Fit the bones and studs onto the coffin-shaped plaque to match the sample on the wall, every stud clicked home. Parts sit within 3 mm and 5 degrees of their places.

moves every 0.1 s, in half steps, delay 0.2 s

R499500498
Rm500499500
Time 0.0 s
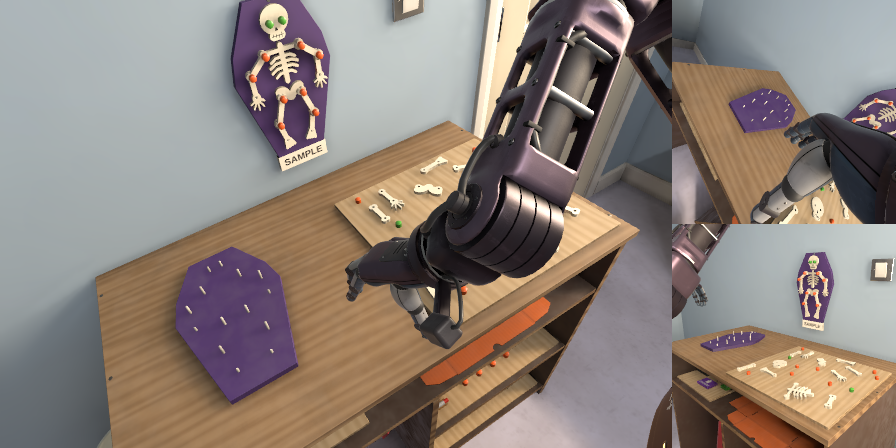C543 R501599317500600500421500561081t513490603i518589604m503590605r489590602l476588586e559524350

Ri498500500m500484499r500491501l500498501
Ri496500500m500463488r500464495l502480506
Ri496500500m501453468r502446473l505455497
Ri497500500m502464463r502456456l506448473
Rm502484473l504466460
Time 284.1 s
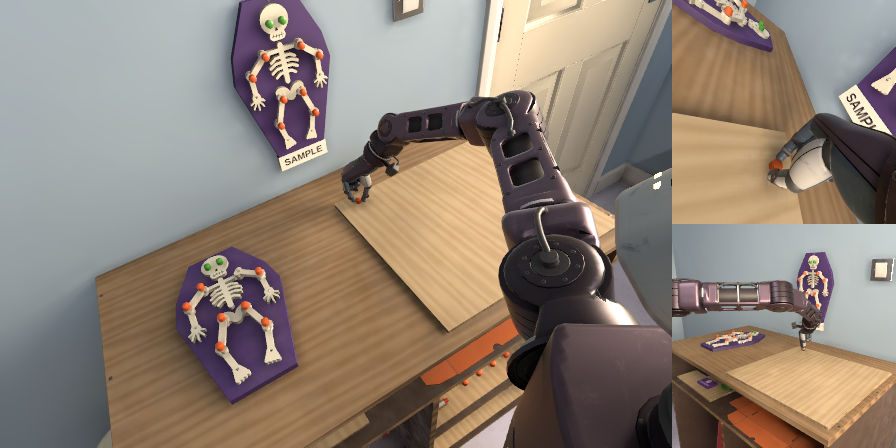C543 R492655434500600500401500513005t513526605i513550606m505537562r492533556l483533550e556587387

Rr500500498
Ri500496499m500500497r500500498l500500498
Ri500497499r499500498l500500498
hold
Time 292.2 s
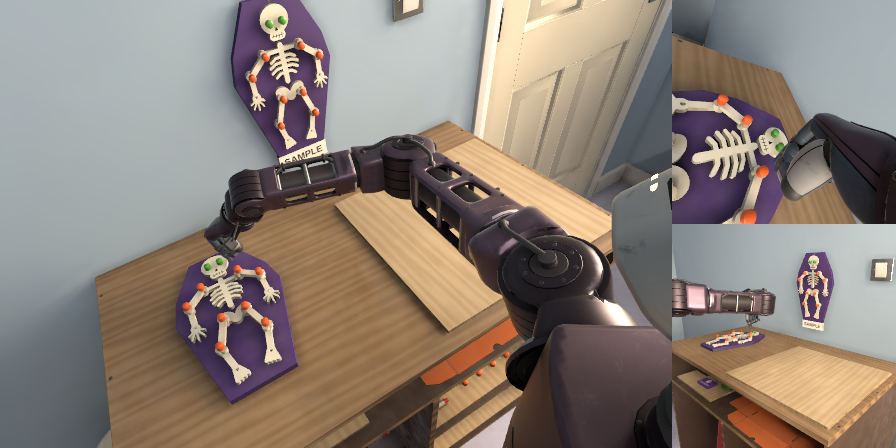C543 R427642384500600500408499539000t520540569i514544606m505537563r492534557l481533553e516598383

R510508497503508516500i500497499
R511518496503512522500
R510528497503512522500t500499500
R507530496503508516500i500499500
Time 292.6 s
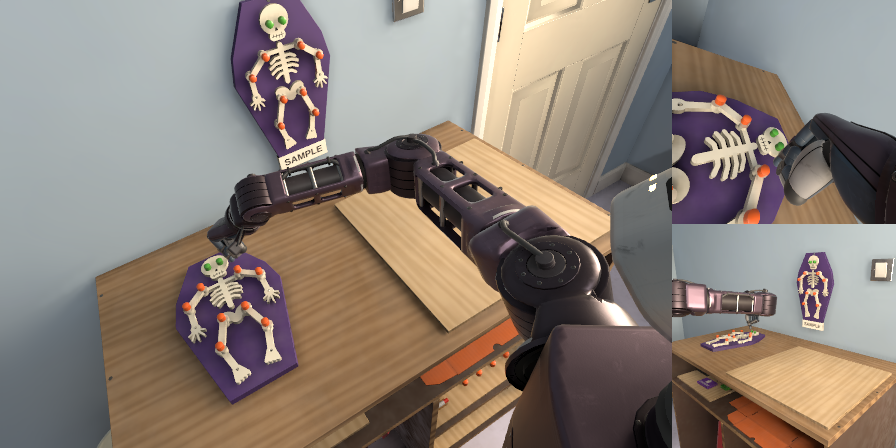C543 R428643384493600502409493542000t518538568i514541605m505537562r492534556l481533551e518598383

R503528497
R501526497
R501530497
R502530499
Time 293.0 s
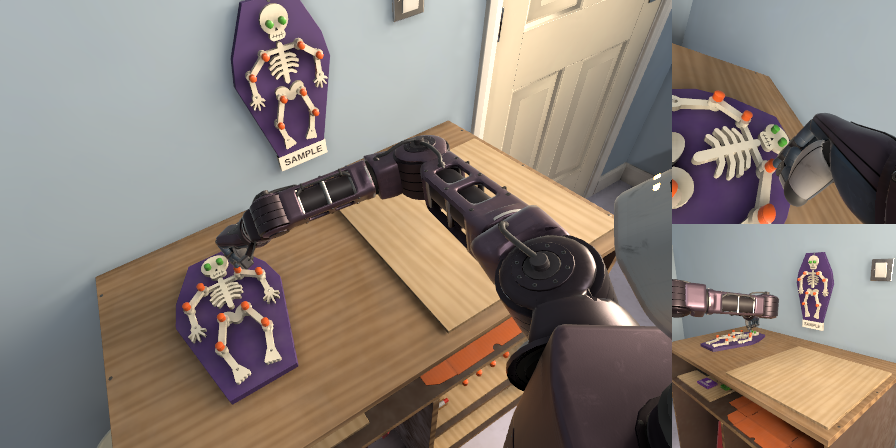C543 R428647383483599504413483546000t518537568i514540605m505537562r492534556l481533551e522600384

Ri500501500
hold
hold
hold
R502512499
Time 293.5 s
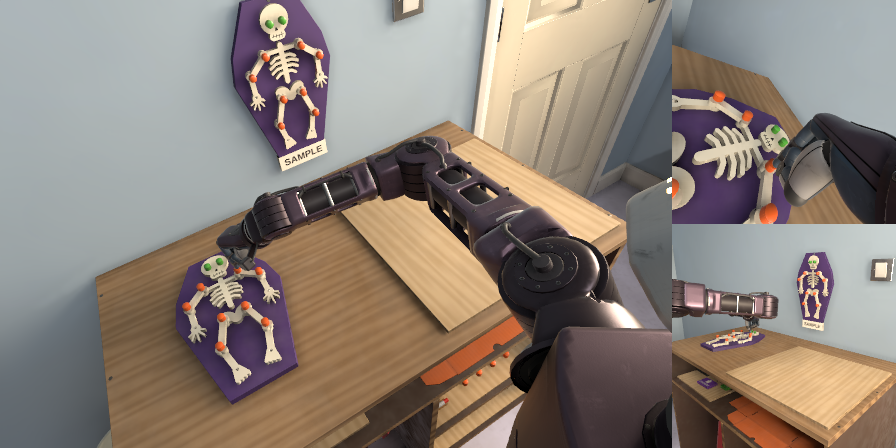C543 R428648383482598504413482546000t518537568i515540604m505537562r492534556l481533551e522600384

R506496498
R525482494i500502501
R548472487
R560482483i500502501
R554506485i500499500
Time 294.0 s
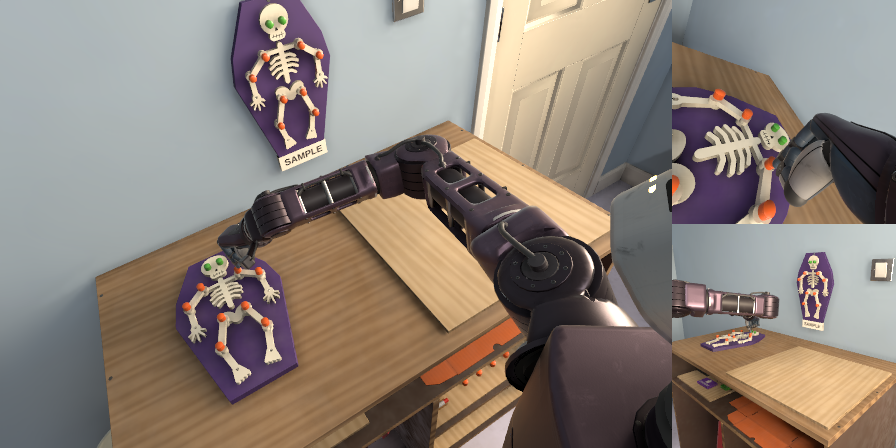C543 R430647383484599504413484546000t518537568i515539604m505537562r492534556l481533551e524599385

R535524491
R514528498
R502528499
R501530497
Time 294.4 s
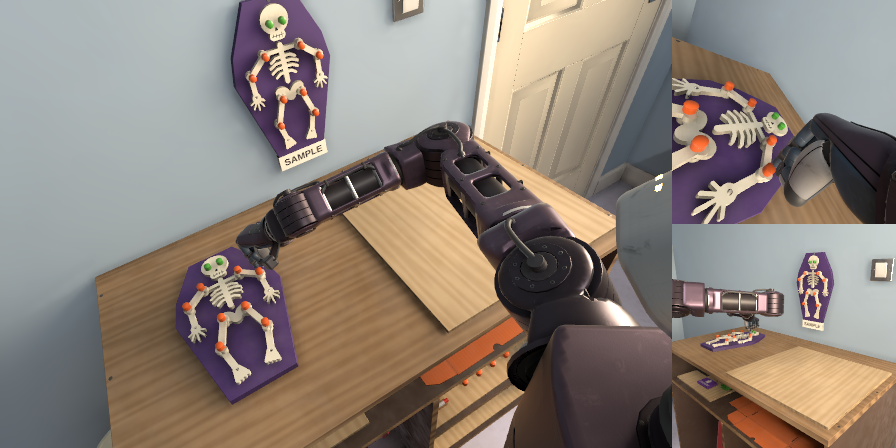C543 R440647381484599504413484546000t518537568i515539604m505537562r492534556l481533551e532596387

R502530499
Ri499502501
Ri499502501
R500530500
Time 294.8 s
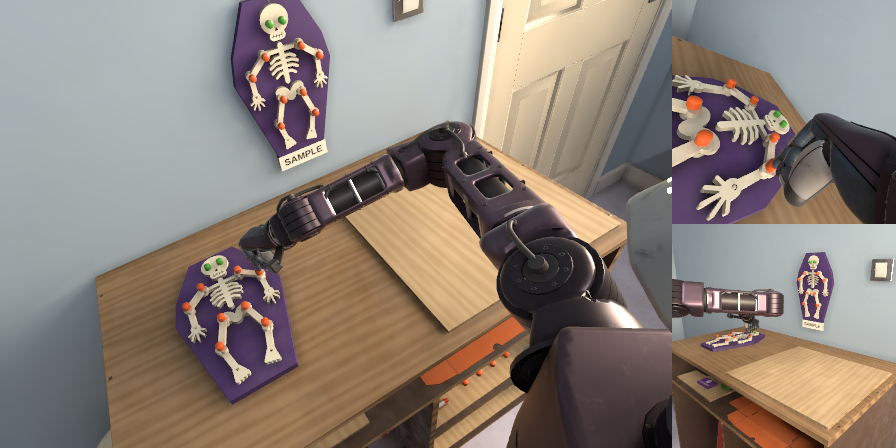C543 R440648381482598504413482546000t518537568i515539604m505537562r492534556l481533551e532597387

hold
R500520500i499503501
R500506500
R497490490
R494476468
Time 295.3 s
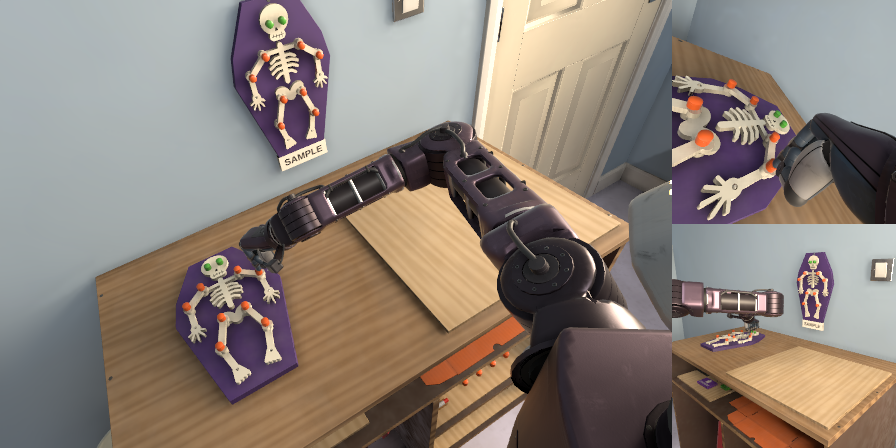C543 R440648381482598504413482546000t518537568i514540605m505537562r492534556l481533551e532597387

R487472437i500501500e474500496
R483480407i500498500e455504491
R483498407e452516488
R488514428
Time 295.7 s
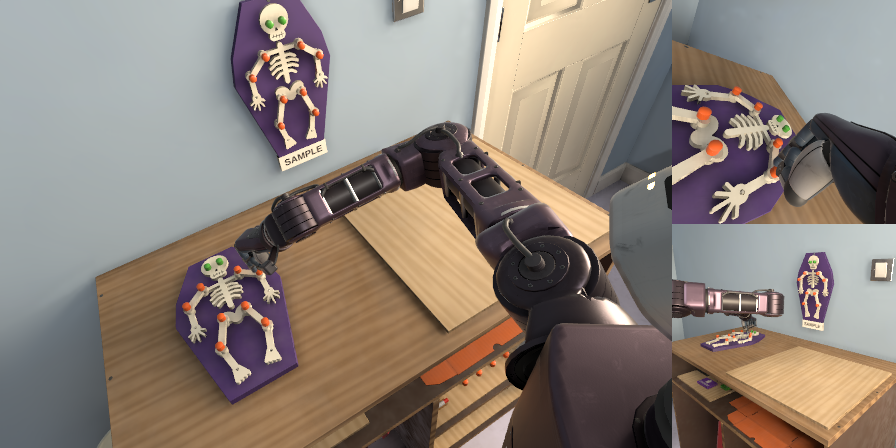C543 R439645375484599503413484546000t518537568i514542605m505537562r492534556l481533551e530597386

R493526458
R498528480
R500526492
R501528497
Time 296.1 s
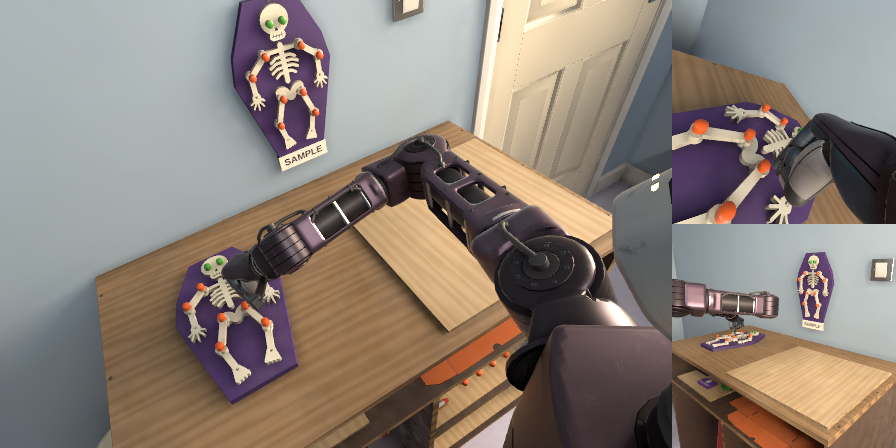C543 R436646361484599504413484546000t518537568i515539604m505537562r492534556l481533551e522600384

R501530497
R501530497i500502501
Ri500501500
hold
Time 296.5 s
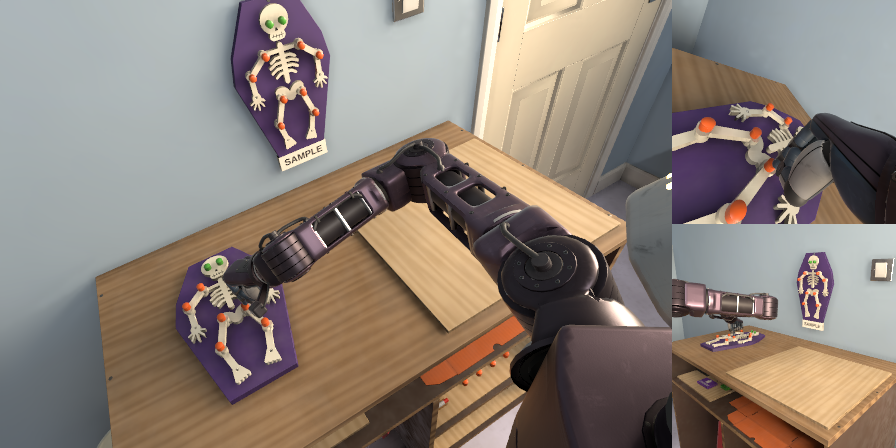C543 R436648361482598504413482546000t518537568i515539604m505537562r492534556l481533551e522601384

Ri500502500
R499528498i500501500
R501516497i500501501
R503502495i500502501
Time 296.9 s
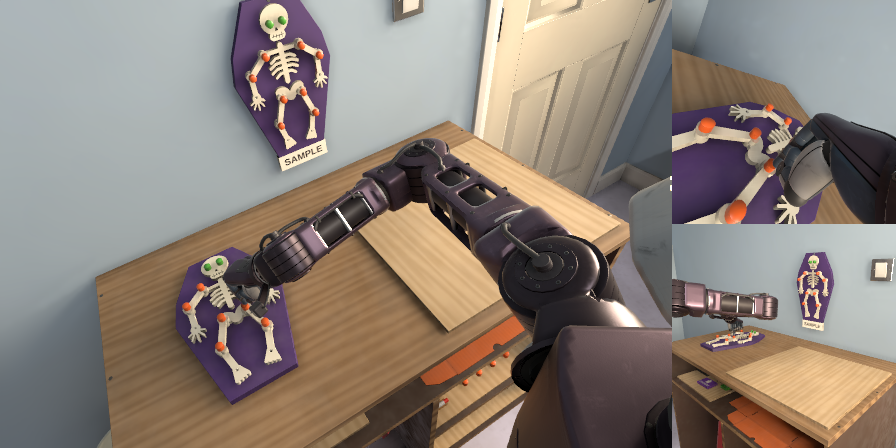C543 R436648361482598504413482546000t518537568i515540604m505537562r492534556l481533551e522601384

R511486488i500500501
R522472476
R544472459
R559488446
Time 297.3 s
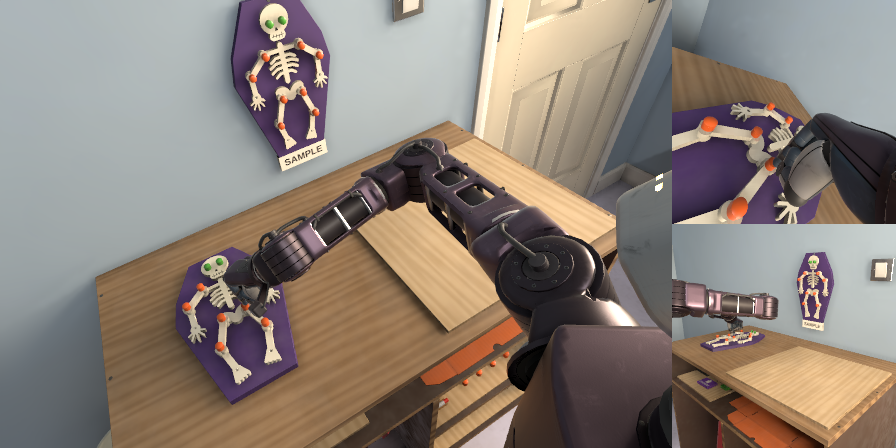C543 R437647360484599503413484546000t518537568i515540605m505537562r492534556l481533551e522601384

R549510455
R528524475
R512528490
R505528494
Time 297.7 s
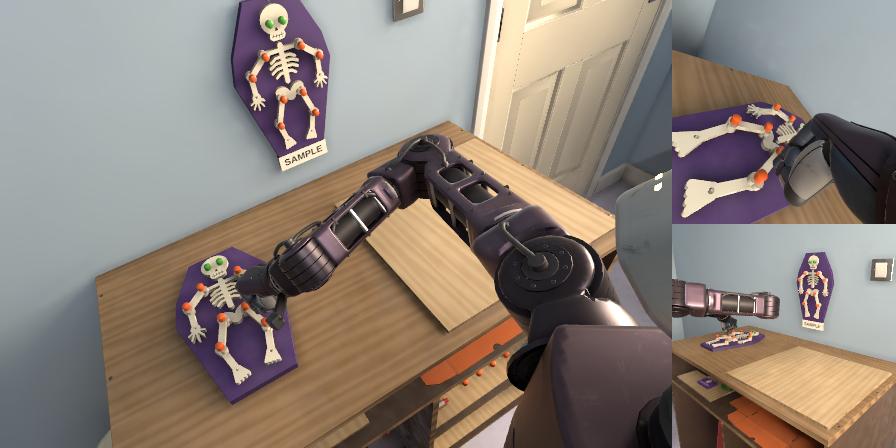C543 R446644351484599504413484546000t518537568i515540605m505537562r492534556l481533551e524600385

R501524497i500499500
R501530497i500499500
R500530500
Ri500501500
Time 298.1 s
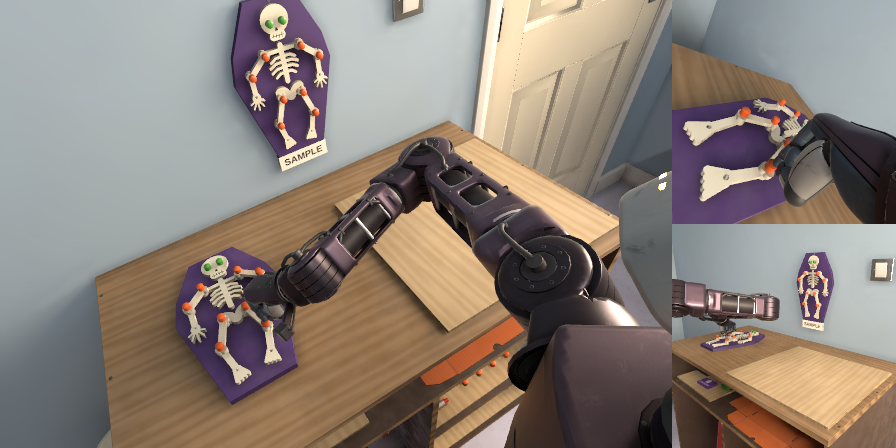C543 R447648350482598504413483546000t518537568i515540605m505537562r492534556l481533551e525602385

Ri500501500
hold
Ri499500500
R501520497i500501500
R501504497
R489488493501496496500
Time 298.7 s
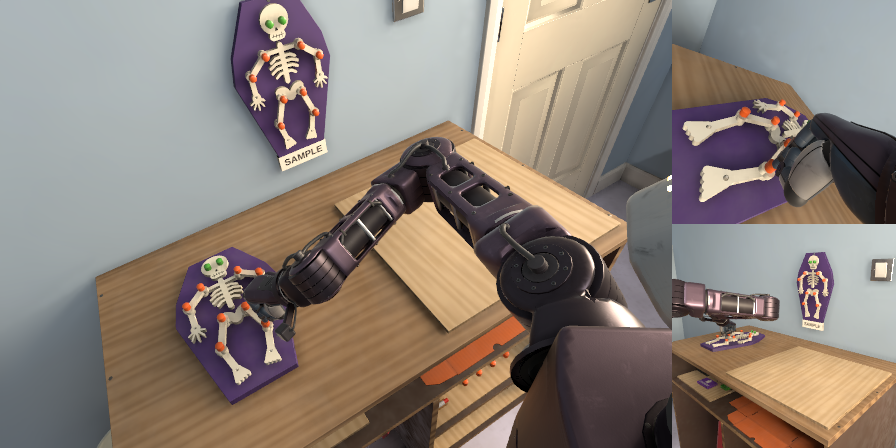C543 R447648350482598504413482546000t518537568i515538604m505537562r492534556l481533551e525602385

R469476482499492498500e473492494
R443472465500486500500i500501500
R421482454500480500500i500501500
R418498452500478500500i499500500
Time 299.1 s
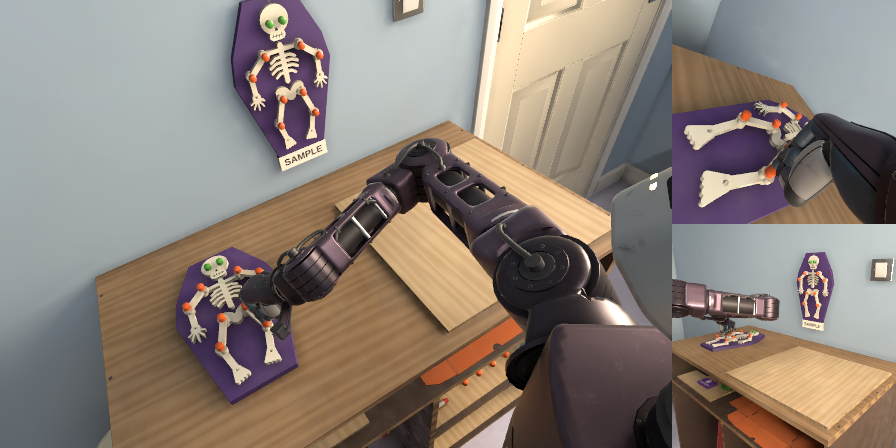C543 R445646349484599503412484544000t518537568i515538604m505537562r492534556l481533551e523601384

R432512463500482500500i499500500
R459522477500488500500i500501501
R484526488i500502501
R499526496i500502501
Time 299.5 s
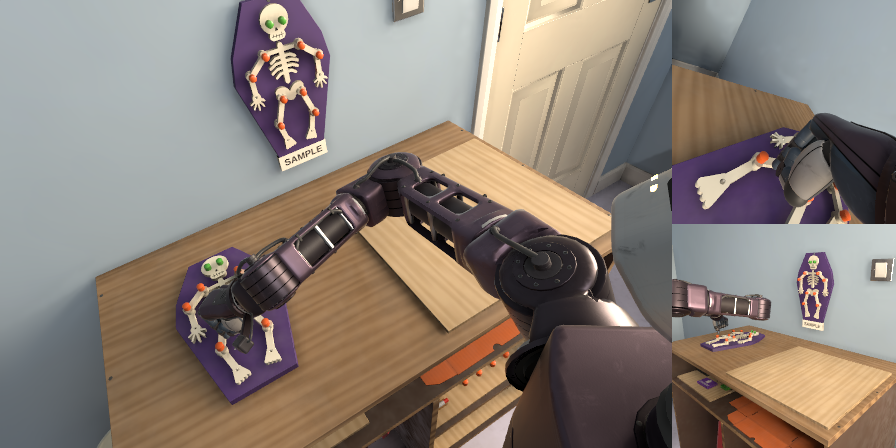C543 R430645341484599501407485532000t518537568i515538604m505537562r492534556l481533551e510604379

R502526499
R502530499i499503501
hold
Ri499504501
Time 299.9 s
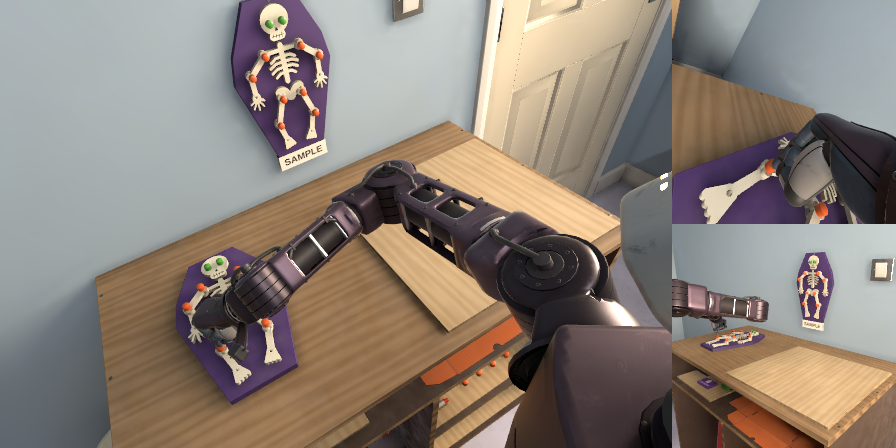C543 R428648340483599501406483530000t518537568i515538604m505537562r492534556l481533551e509606378

hold
hold
R500514500i499506502
R501500502501502496500
R498484513501506497500i499506502
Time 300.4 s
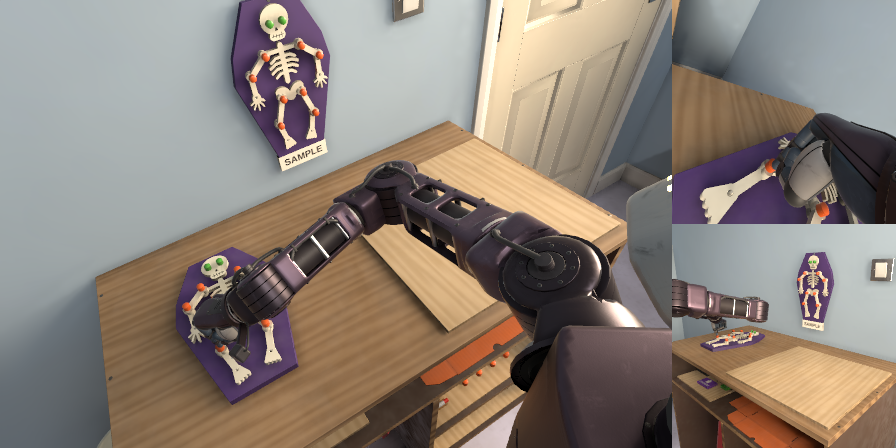C543 R428648340482598500406483530000t518536568i515537603m505537562r492534556l481533551e509606378

R495472531502512499500
R491472557500520500500i500502500
R489488573500526500500i500498500
R492508561500522500500
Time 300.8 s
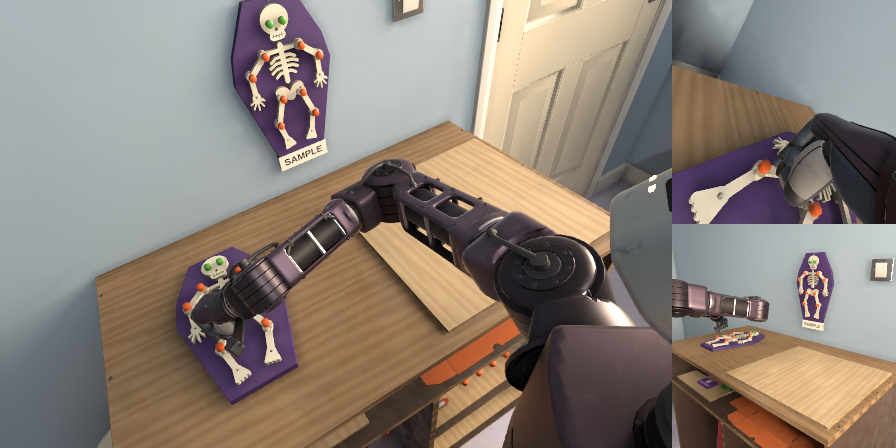C543 R427645343484599501407484533000t518537568i514542605m505537562r492534556l481533551e509605378

R496522533e505498503
R499528511502504499500
R501526502
R501524497i500499500
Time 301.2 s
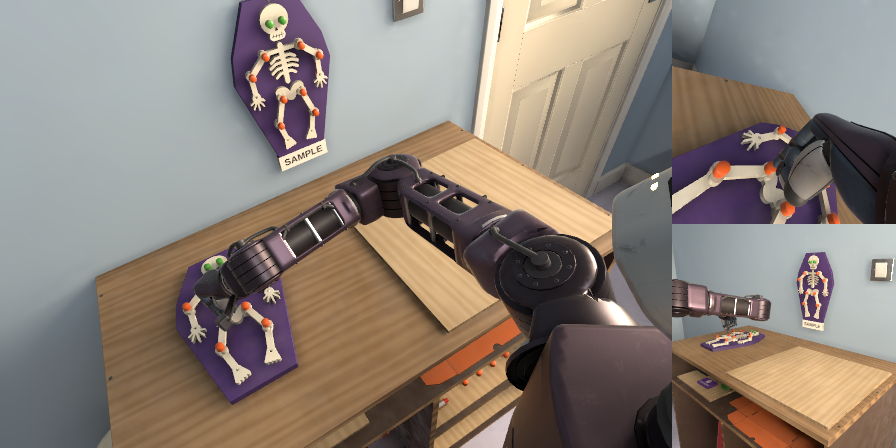C543 R426647354484599503412485545000t518537568i514540605m505537562r492534556l481533551e511604379

R502530499i500499500
R502530499499500498500
Ri500501500
hold
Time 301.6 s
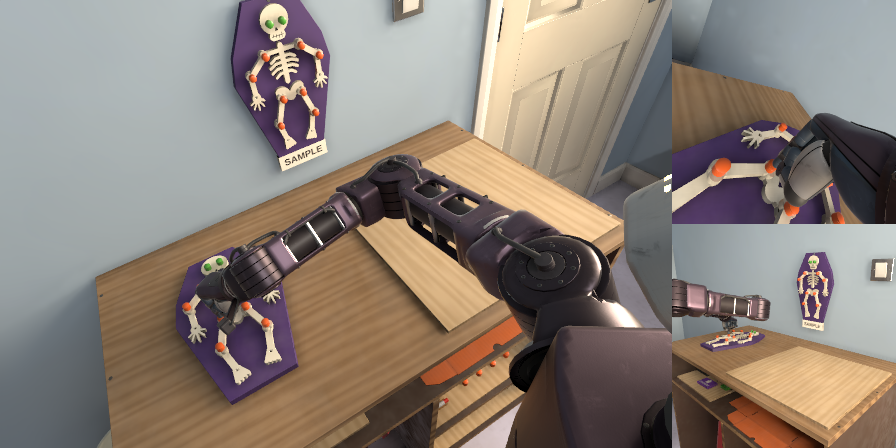C543 R425648354483598504413483546000t518537568i515539604m505537562r492534556l481533551e511604379

Ri500502501
hold
R502520499
R502504499
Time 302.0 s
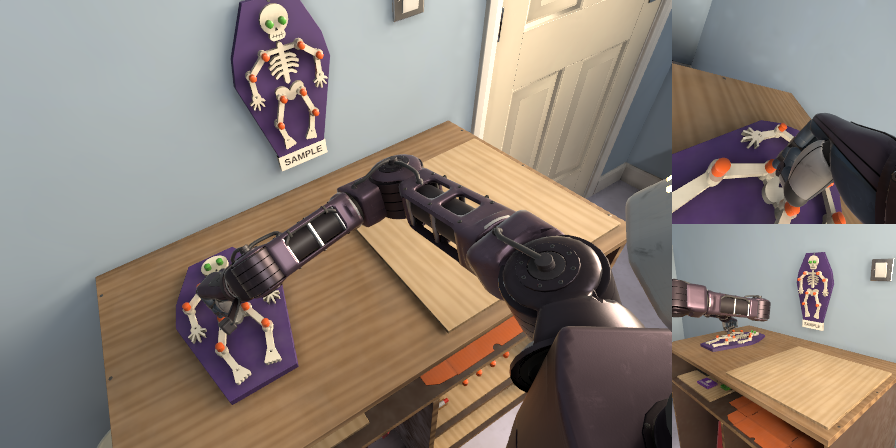C543 R425648354482598504413482546000t518537568i515539604m505537562r492534556l481533551e511605379

R489490504
R468476512i499501500
R441470520
R420480527
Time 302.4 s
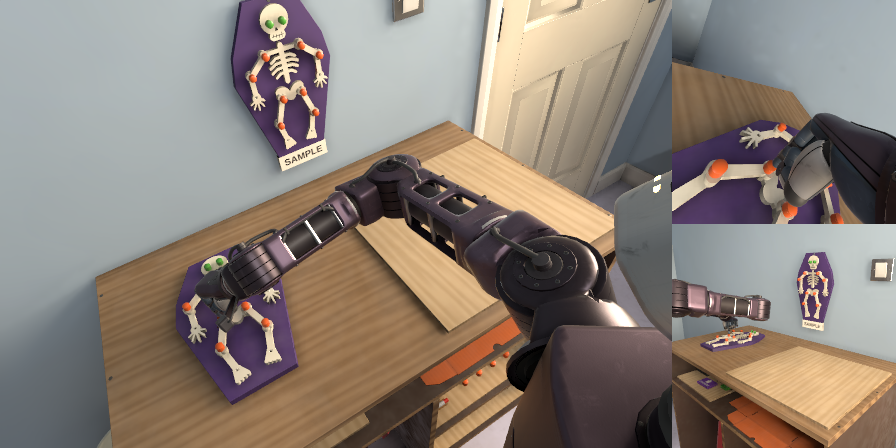C543 R424647355484599503412484546000t518537568i515540605m505537562r492534556l481533551e511604379

R417498530
R434514525i500501501
R461524514
R485526505
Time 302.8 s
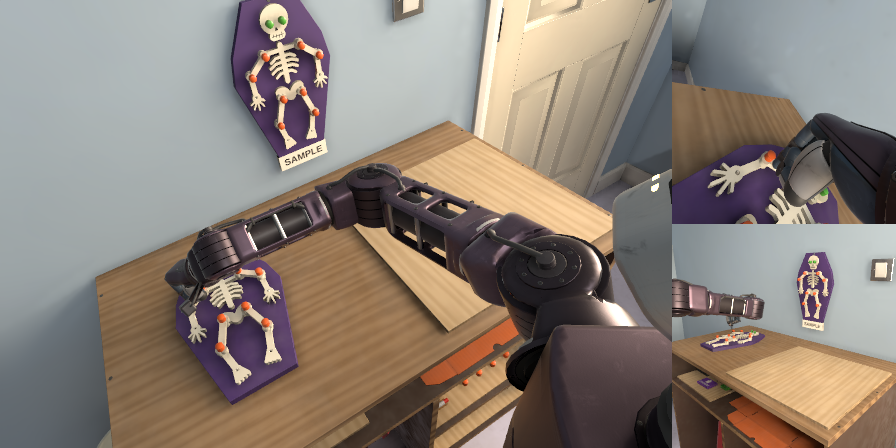C543 R410644361485599503412485546000t518537568i515539604m505537562r492534556l481533551e502604375

R498526501
R504526499i500499500
R502530499
R502530499i499500500
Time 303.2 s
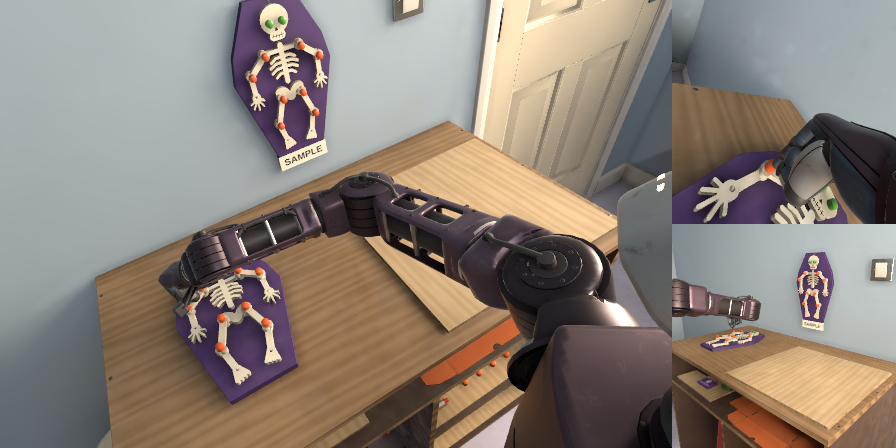C543 R406647362483599503413483545000t518537568i515539604m505537562r492534556l481533551e499606372

Ri499502501
hold
hold
R502512499i499503501e498494501
R503496503
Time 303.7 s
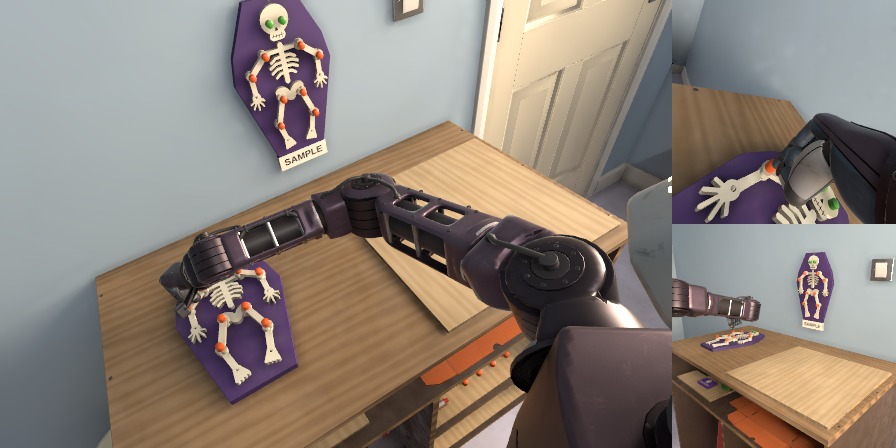C543 R406648362482598503413482546000t518537568i515538604m505537562r492534556l481533551e499606372

R510482524i499503501
R518472545
R525484553i500501500
R523506547i500499500
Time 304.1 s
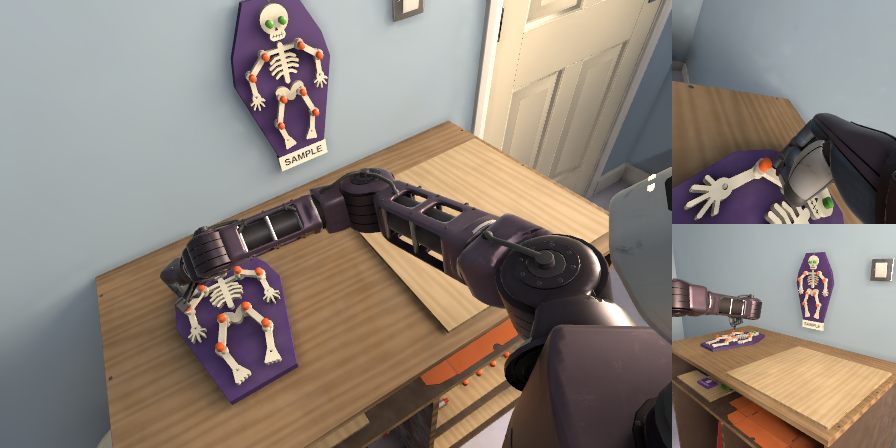C543 R407646366484599504412484546000t518537568i514541605m505537562r492534556l481533551e500604373

R515522529
R505526511i500499500
R503526501
R502530499
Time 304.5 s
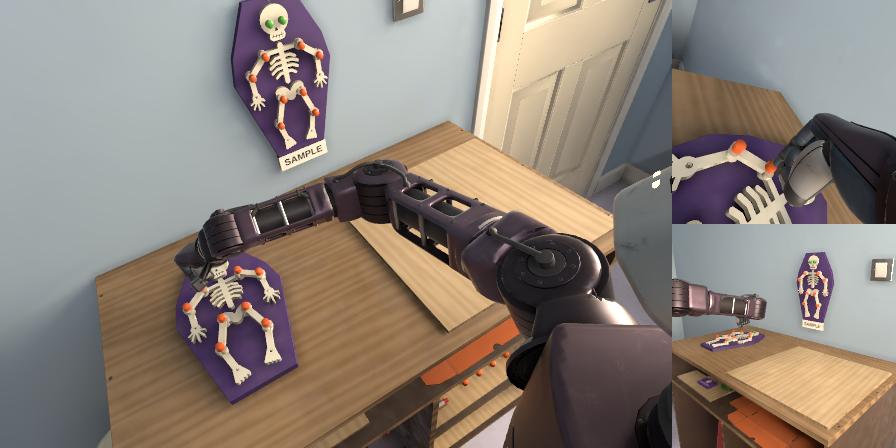C543 R411647373484599503412484546000t518537568i514541605m505537562r492534556l481533551e505604376

R502530499
Ri500499500
hold
hold
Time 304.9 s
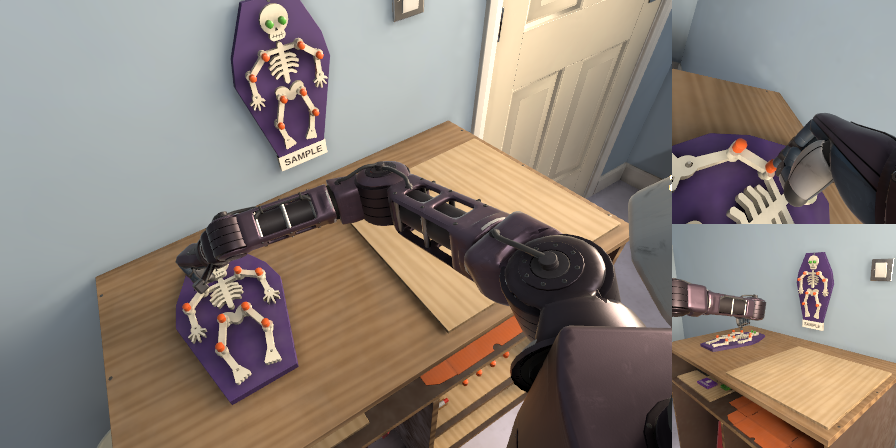C543 R411648373482598504413482545000t518537568i514541605m505537562r492534556l481533551e505604376

R502514499
R501500502
R499484517
R499472538
R500474561
R500492573
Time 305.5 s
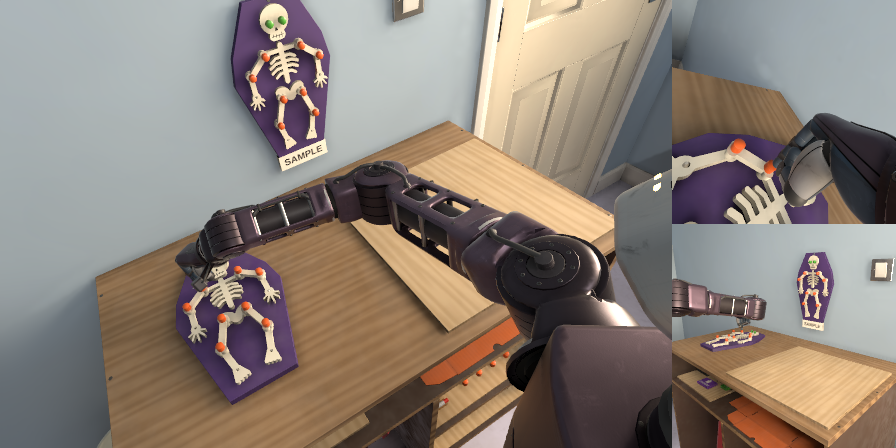C543 R410647375484599503412484546000t518537568i514540605m505537562r492534556l481533551e505604376

R500518559
R499532530
R500534506e495506497
R501528497
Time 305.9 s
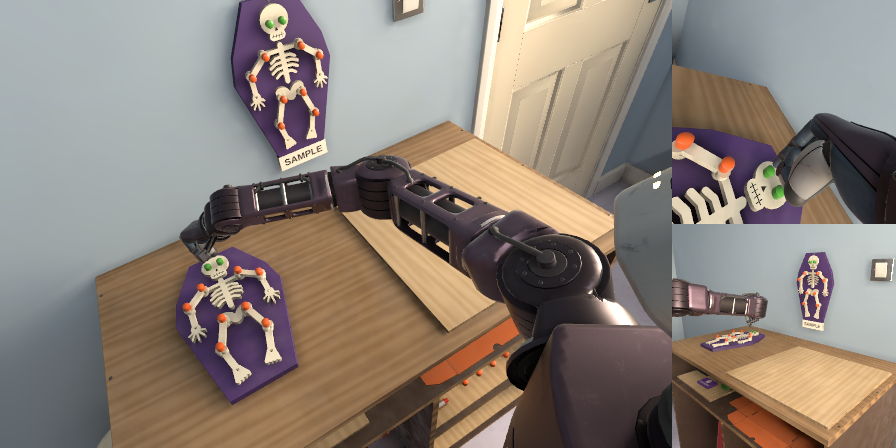C543 R410647388484599503412485546000t518537568i514540604m505537562r492534556l481533551e505603377

R503524497
R503530497i500501500
R502530499
hold
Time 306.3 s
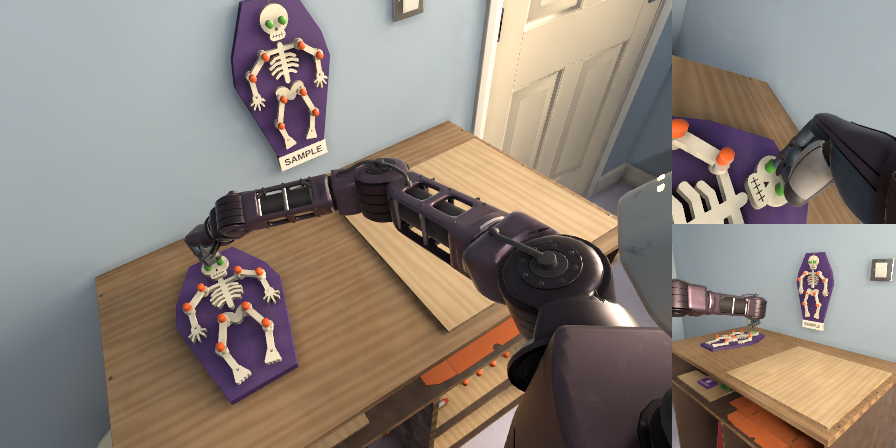C543 R410650388483598504413483545000t518537568i514540605m505537562r492534556l481533551e505603377

Ri500502501
Ri499503501
Ri500502501
R499522498i499500500
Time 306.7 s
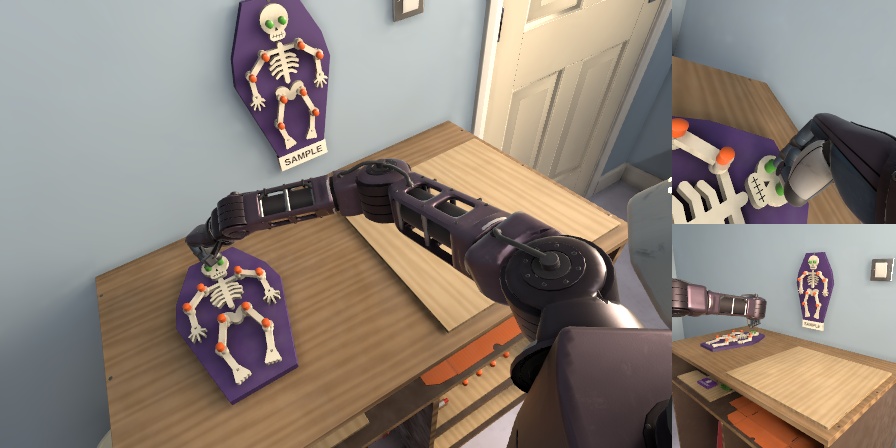C543 R410650388482598504413482546000t518537568i515540604m505537562r492534556l481533551e505604377

R499506498i500501500
R507492502i499500500
R522476510i500501500
R532476515
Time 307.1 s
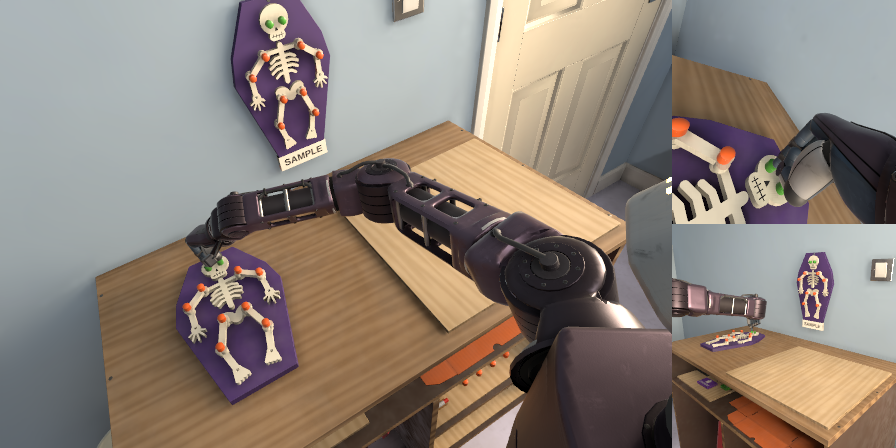C543 R410650388483598503413483546000t518537568i514540605m505537562r492534556l481533551e505604377

R533494513i500501500
R523518507
R511526503
R504526499i500501501
